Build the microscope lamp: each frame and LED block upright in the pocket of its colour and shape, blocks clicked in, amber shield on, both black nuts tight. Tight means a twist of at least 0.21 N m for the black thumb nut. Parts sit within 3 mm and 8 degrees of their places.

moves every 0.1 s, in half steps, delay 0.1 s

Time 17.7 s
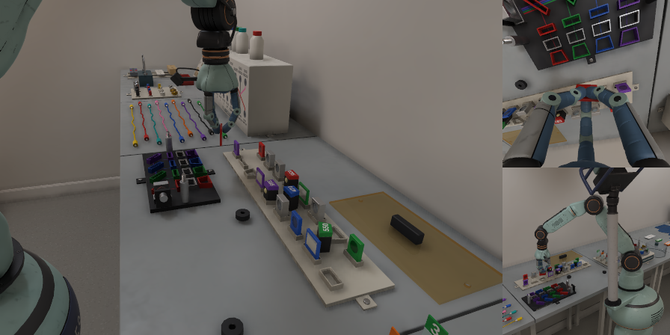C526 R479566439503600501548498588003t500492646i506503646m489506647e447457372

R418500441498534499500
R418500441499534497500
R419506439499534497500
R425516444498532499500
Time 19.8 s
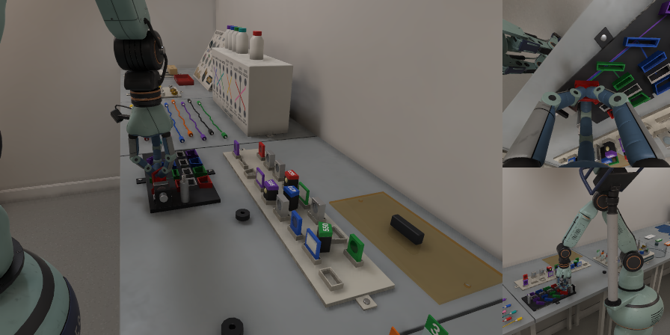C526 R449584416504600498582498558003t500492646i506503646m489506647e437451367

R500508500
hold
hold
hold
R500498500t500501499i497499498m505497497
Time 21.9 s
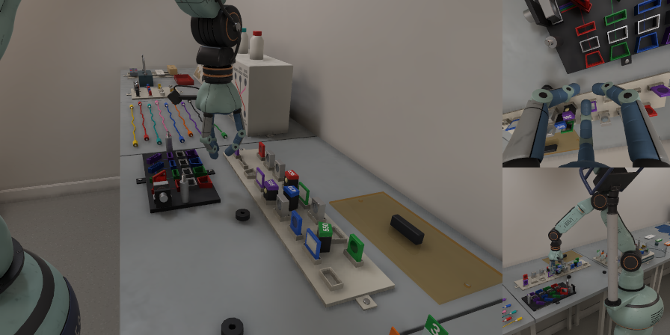C526 R486572420501600500545499589023t500480647i517509647m483509647e450454363

R582524508500470500500
R561536505500474500500
R533530502500482500500
R511518501
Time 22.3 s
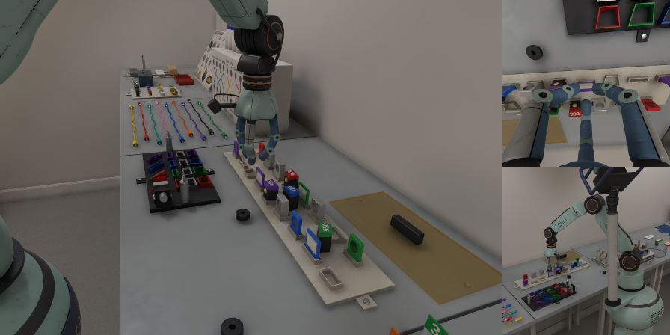C526 R504577422499600500523500597023t500480647i517509647m483509647e460462368

R500508500499498497500
hold
R500500500500500500500
R500500500
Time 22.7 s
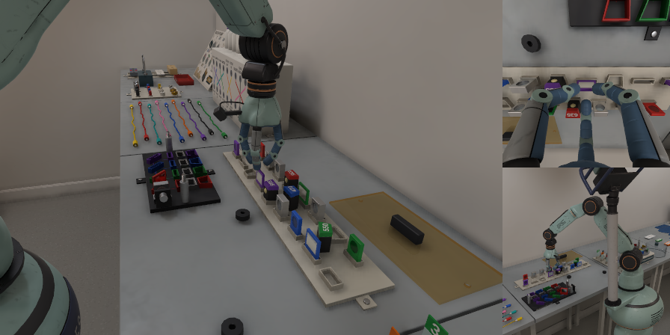C526 R505579422500600500520500598023t500480647i517509647m483509647e461463369

hold
hold
R500518500t500506500i495498500m504498500
R503536499
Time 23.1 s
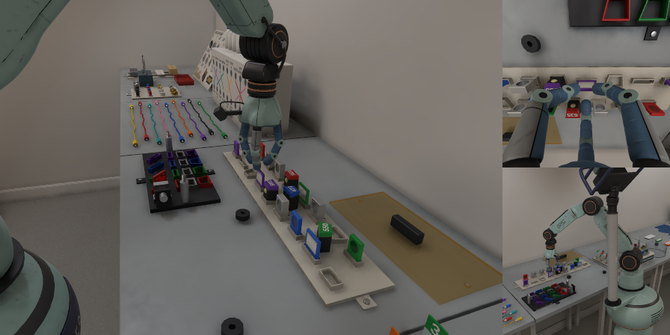C526 R505579422500600500520500598023t500480647i517509647m483509647e461463369

R503536499t500506500i495497500m505498500
R500526500t500506500i495497500m505497500
Rt500506500i495497500m505497500
R500504500t500506500i495497500m505497500
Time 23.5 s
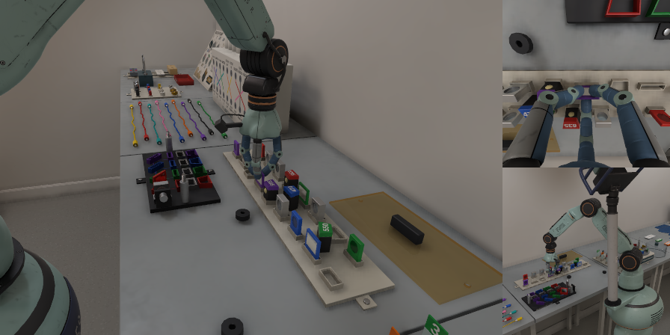C526 R506586422500600500520500598009t500488647i511506647m488507647e463467372

Rt500501499i494497499m500500499
Rt500502499i495498499m503498499
Rt500506497i494498497m507495496
Rt500508496i493497495m511493494
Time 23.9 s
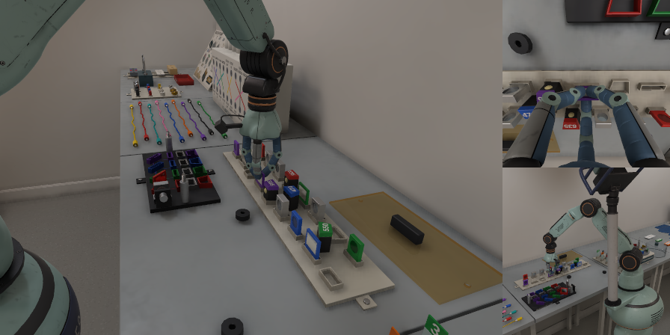C526 R506586422500600500520500598005t500490647i508504648m488507648e463467372

hold
Rm510494495
R500496500t500506497m509494495
R500474500i494498497
R497450501500502500500
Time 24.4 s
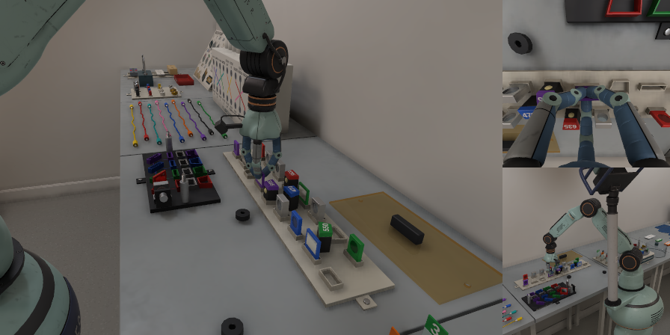C526 R506586422500600500520500598003t500492646i507504646m489507647e463467372

R491424504501508498500
R478412511501514498500
R447434526501520498500
R419464541500526500500
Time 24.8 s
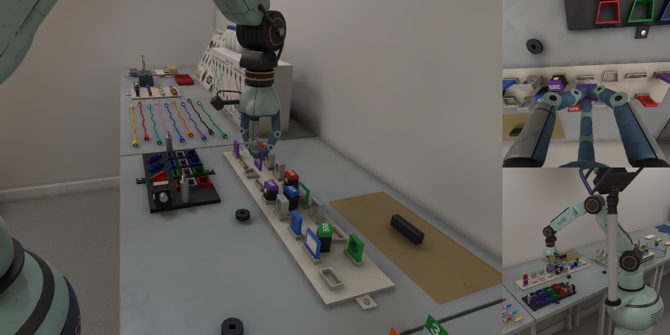C526 R503571423501600501525499597003t500492646i507504646m489507647e458460367

R406486549498528499500
R405496551499528497500
R404500548501528498500
R404500548501528498500
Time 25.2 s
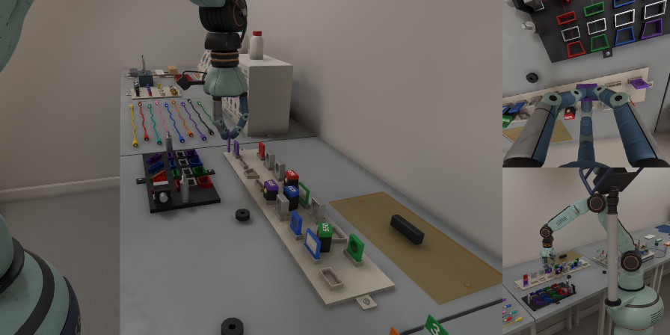C526 R484566432503600500544499590003t500492646i507504646m489507647e448456369

R404500548501528498500t499505498i493499497m509493495
R404500548501528498500
R406500549500528500500
R406502549500528500500
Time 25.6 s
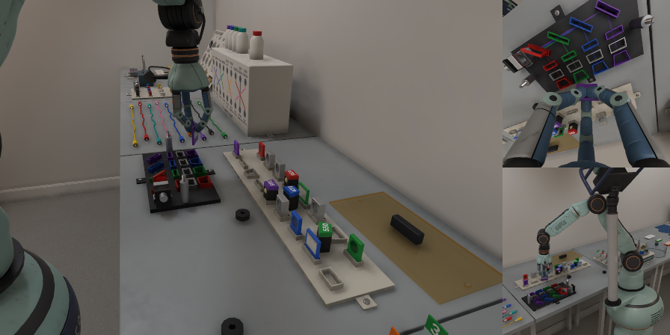C526 R462566442505600499562497578003t500492647i507504646m489506647e440456373

R403504550499530497500
R407512548499528497500
R428536537500524500500
R456556524500520500500
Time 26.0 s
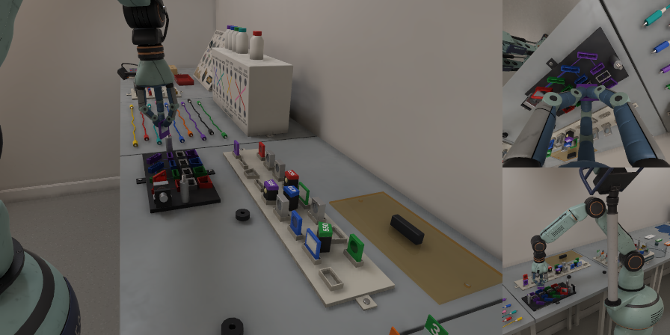C526 R441567452506600497577497563003t500492647i507504646m489506647e432459381

R480546512500512500500t499505497i494500497
R494524503
R498510499502500501500
hold
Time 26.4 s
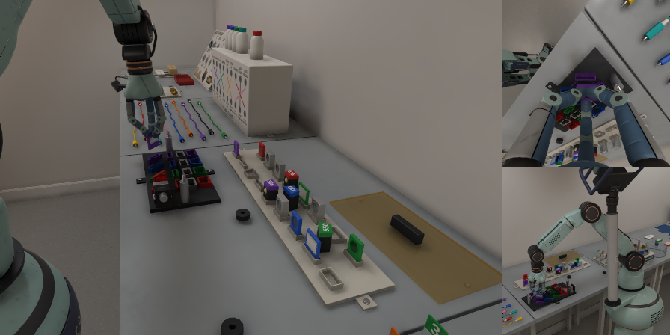C526 R435576456506600496583497555003t500492646i507504646m489506647e429463387

hold
Rt499505498i494500498m510492494
hold
hold
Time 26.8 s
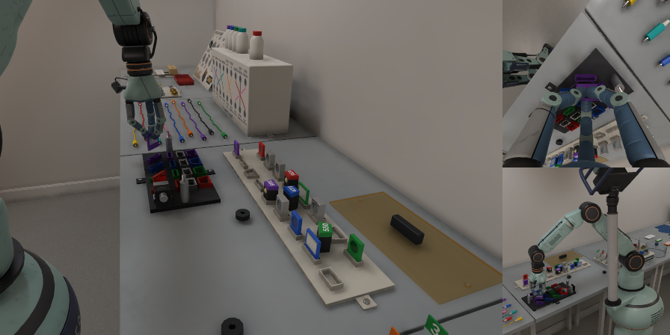C526 R435577456506600497583497556003t500492646i507504646m489506647e430463387

R501512498
R500526496500502500500
R499528497
R500522500
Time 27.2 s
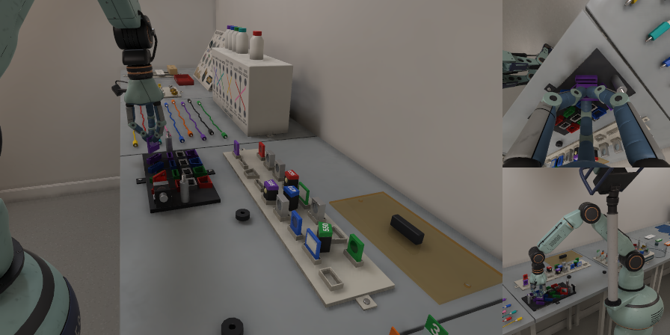C526 R435580455506600497583497555003t500492647i507504647m489506647e430464388

R500518500
R500518500
R500516500
R500514500
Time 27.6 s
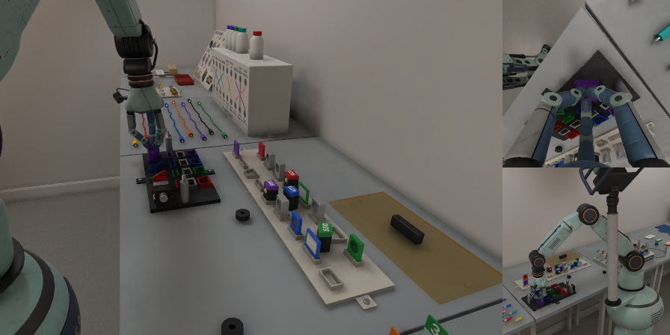C526 R435584455506600497584497555003t500492647i507504647m489506647e430466390

hold
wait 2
R500500500t499504498i496500498m508494495
R500498500t500501500i498500500m503498499
Rt500499500i501501500m499501500
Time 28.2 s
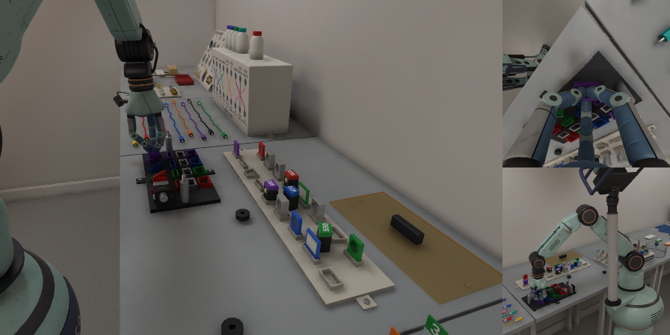C526 R435586455506600497584497555003t500492647i507504647m489506647e430467391

R500498500t500497500i503502500m497501500
R500498500t500495499i505503499m496502499
R500494500t500486500i511507500m491505499
R500474500t500489500i509505500m493504499
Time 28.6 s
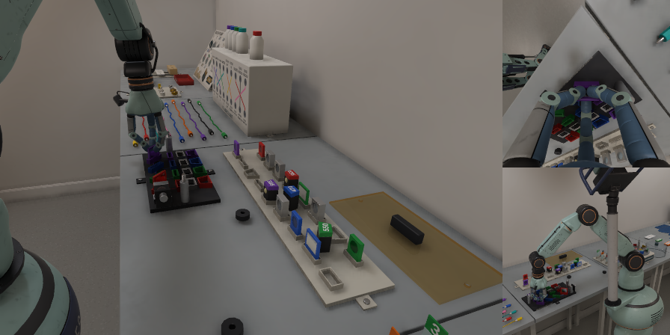C526 R435585455506600497584497555009t500489647i510505646m486508647e430467391

R506454501500496500500t500493500m497502500
R532442504502486501500
R561444505501476503500
R587462508501470503500
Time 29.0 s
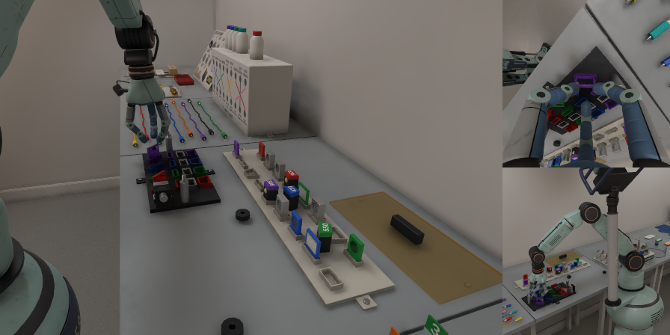C526 R436579455506600497582497557027t500479647i518510646m480511647e431463387

R601486511501470503500
R604500513499472502500
R604502510499470502500
R604500510501470503500
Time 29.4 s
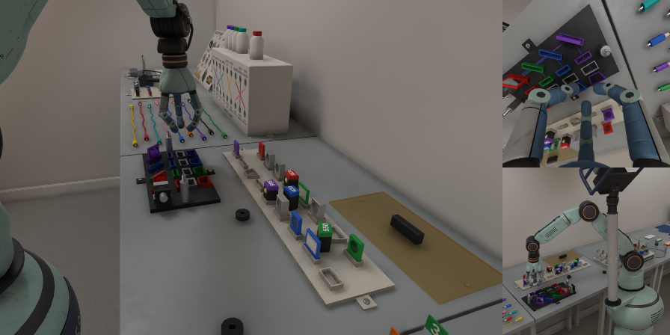C526 R458572458504600499566498575027t500479647i518510646m481511647e440465386

R605500511502470501500
R605502511500470500500
R605502511499470502500
R605502511501470503500
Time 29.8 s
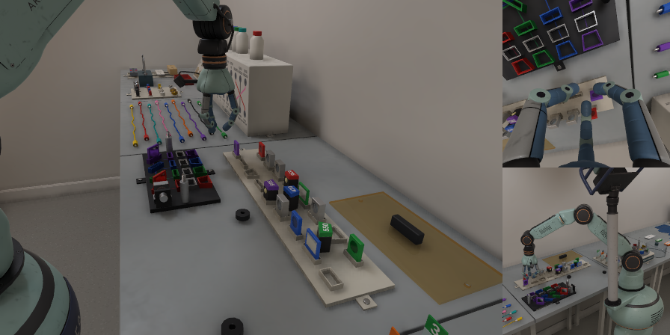C526 R481572461502600500547499588027t500479647i518510646m481511647e450472388

R603506512502472501500
R588522509500474500500
R569536507500476500500
R540532506500484500500
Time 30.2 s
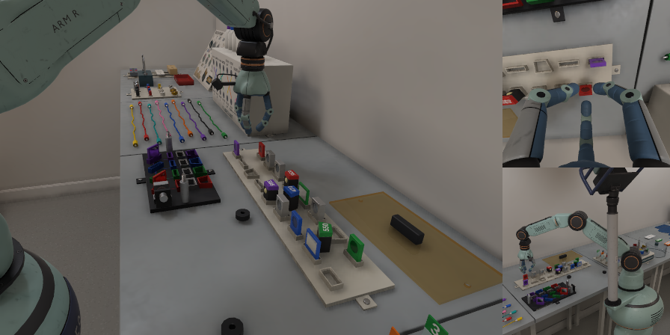C526 R503574464500600500528500596027t500479647i518510646m481511647e461485392

R514520503500492500500
hold
hold
hold
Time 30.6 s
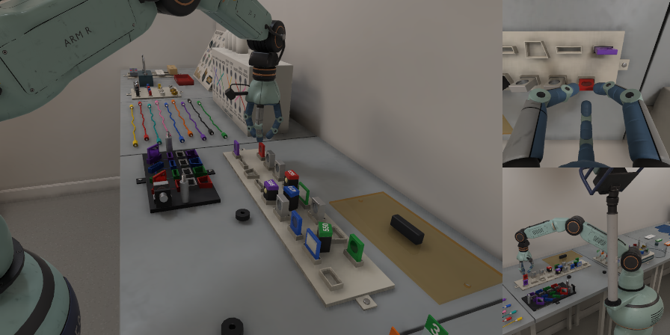C526 R508579465499600500520500598027t500479647i518510646m481511647e464492394

hold
hold
R498520499t500505500i496498500m505497500
R498538499
R500538500t500505500i496498500m505497500
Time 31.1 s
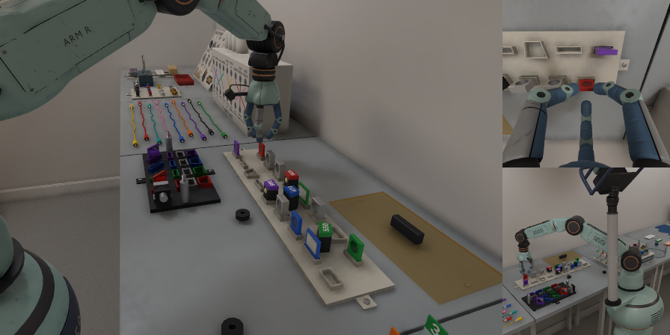C526 R508580465500600500520500598025t500480647i518510646m482510647e464492394

R500524500t500505500i496498500m505497499
R501510498t500505500i496498500m505497499
Rt500505500i496498500m505497500
R500502500t500500499i495497500m500499500
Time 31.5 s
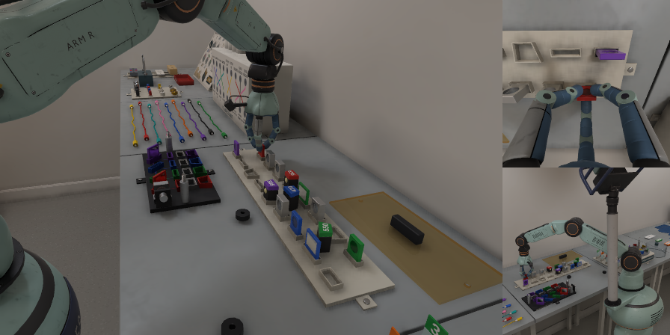C526 R508586464500600500520500598013t500486647i513508647m488507647e465494395

Rt500499500i495497500
Ri495497500m500500499
Ri494497499
R500500500t500504498i494497496m506497497
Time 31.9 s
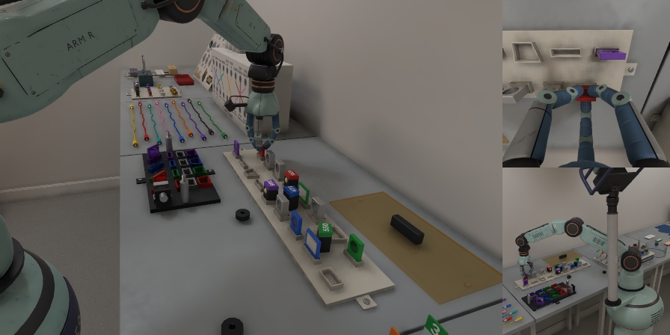C526 R508586464500600500520500598010t500486647i510505648m487507647e465494395

Rt500511494i486493490m516492491
Rt500517490i479489483m524487484
Rt500517490i478489483m525487483
R500496500t500515491i479491485m524486483
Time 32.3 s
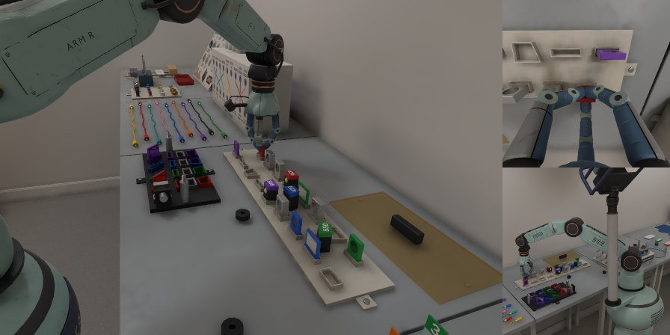C526 R508586464500600500520500598004t500490645i507501645m488506646e465494395

R500474500t500514492
R498448499
R490424493
R480414482501500498500
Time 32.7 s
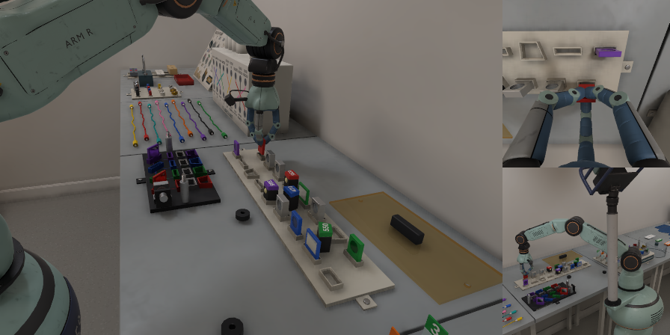C526 R508581464500600500520500598003t500491644i506501644m489506646e464492394

R457432461
R432462441501500498500
R421486431
R419494427499500497500i479493486
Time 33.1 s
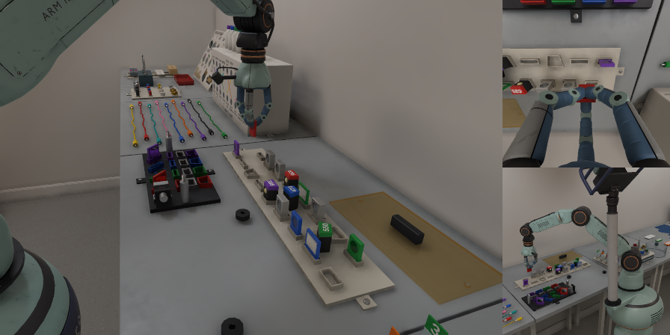C526 R501567458501600501520499598003t500491644i506501644m489506646e457474385

R419498427
R417500426
R420502425500500500500
R420500428
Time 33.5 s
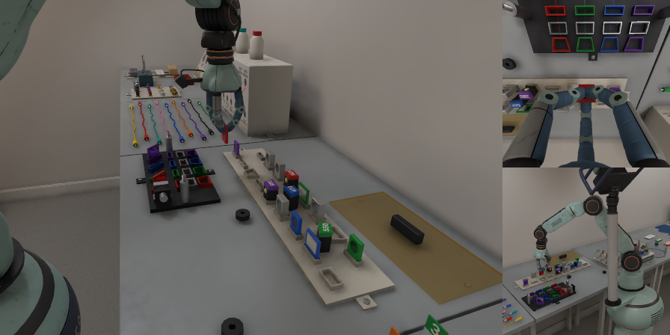C526 R481566440503600502520498598003t500491644i506501644m489506646e448458372

R419502427498500499500
R421508431499500497500
R437530444
R455548460
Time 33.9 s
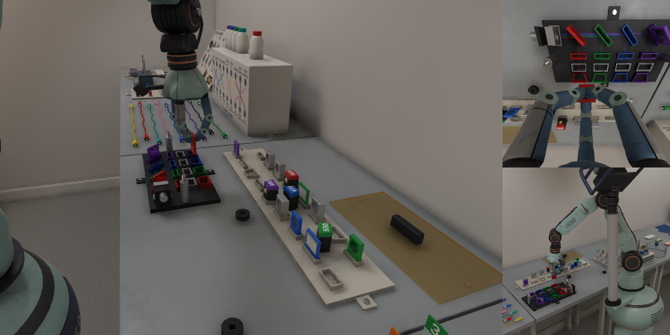C526 R465567424505600502520497598003t500491644i506501644m489506646e439448360

R476542481
R494524494
R501510498500500500500i479494486m524485482
hold
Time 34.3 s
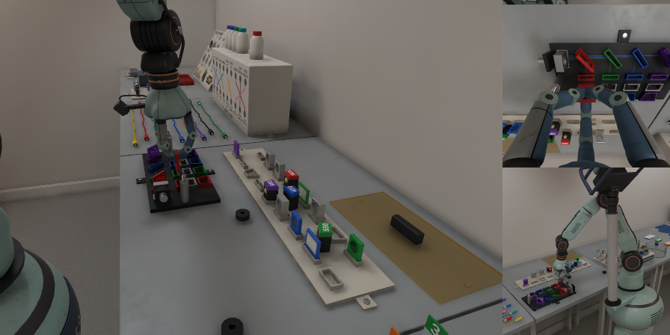C526 R459575418505600502520497598003t500491644i506501644m489506646e438449361

R500500500
hold
hold
hold
R500514500i479495487
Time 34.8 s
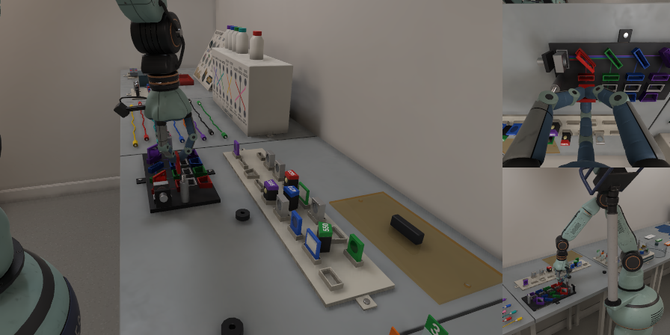C526 R459576418506600502520497598003t500491644i506501644m489506646e439449361

R498528499499498502500
R498530499
R500526500
R500524500
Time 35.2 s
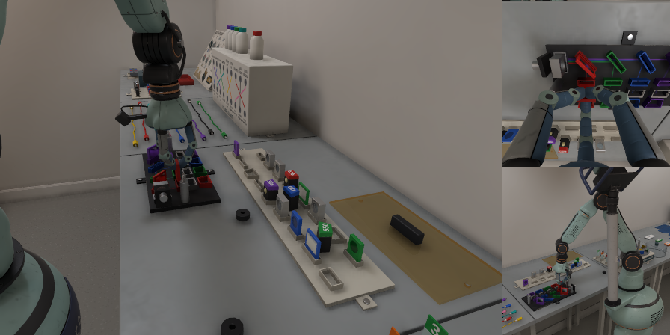C526 R458581418505600502519498598002t500491644i506501644m489506646e440451364

R500522500
R500518500
R500516500
R498516499
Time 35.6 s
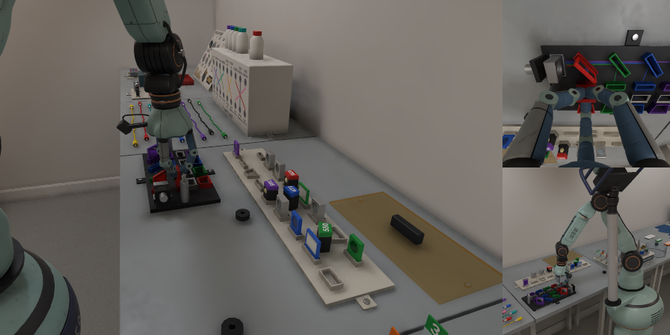C526 R459585418505600502519497598002t500491644i506501644m489506646e441453367

R498516499
R500516500i479496487
R500514500
R499512497t500514492i480490485m524487484
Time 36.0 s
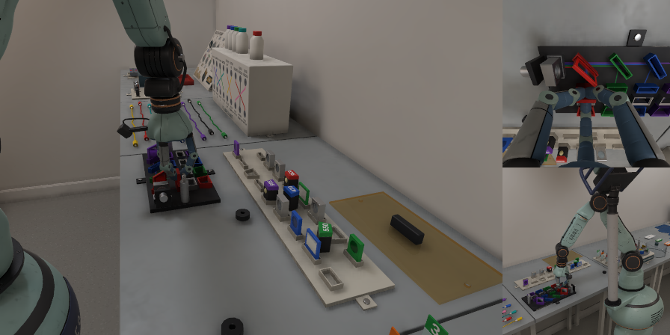C526 R459587418505600502519497598002t500491644i506501644m489506646e442453369

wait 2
R499504497t500507496i489495493m513493493
R499498497t500501500i499500500m500499500
R498498499t500498500i502501500m498501500
R500498500t500496500i503502500m497501500
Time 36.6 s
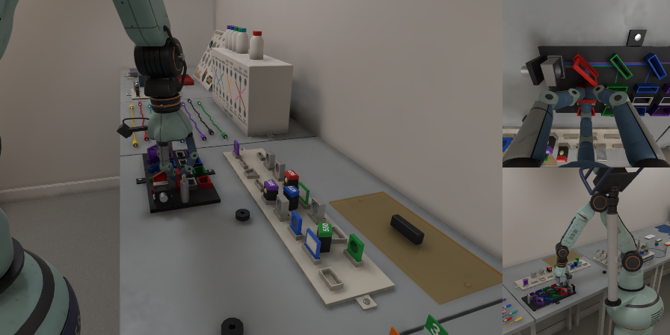C526 R459587418505600502519497598003t500491644i506501644m488506646e442453368

R500498500t500489500i512507500m492504499
R500492500t500481501i518512501m485509499
R500476500t500484502i516511502m489507501
R504458497
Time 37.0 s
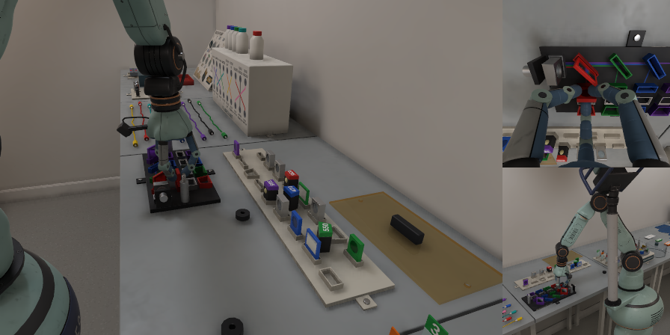C526 R458586418505600502519497598024t500480645i516507645m481511646e441453368

R522444489500502500500i504504501
R544438481499502502500
R567456472499502502500i501501500
R582482465499502502500
